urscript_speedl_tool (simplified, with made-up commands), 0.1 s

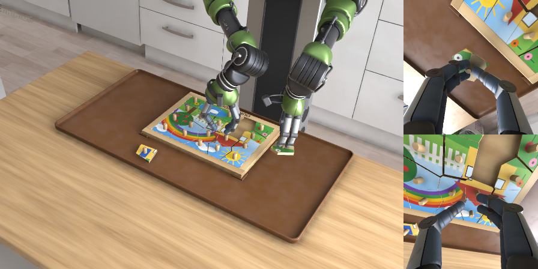R 90 895 1199, 4 100 0, 99 -4 -16, 20, tips 0 -19 145, 12 18 146, -12 18 147. L 259 879 1124, -11 97 -22, -4 21 98, 1, tips 0 10 145, 12 -9 146, -12 -7 146. Base. Camera 963, 2 61 79, 100 -4 0

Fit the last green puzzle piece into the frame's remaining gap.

right: speedl(in_tool([-0.093, -0.203, -0.013, 0.08, -0.06, -0.01]), a=5)
right: rq_move(214)
right: set_thumb([0.000, 0.000, 0.000])
right: set_index([0.000, 0.000, 0.000])
right: set_middle([0.000, 0.000, 0.000])
left: speedl(in_tool([0.148, 0.183, 0.005, -0.19, 0.08, -1.12]), a=5)
left: rq_move(255)
left: set_thumb([0.000, 0.000, 0.000])
left: set_index([0.000, 0.000, 0.000])
left: set_middle([0.000, 0.000, 0.000])
set_base([0.000, 0.000, 0.00])
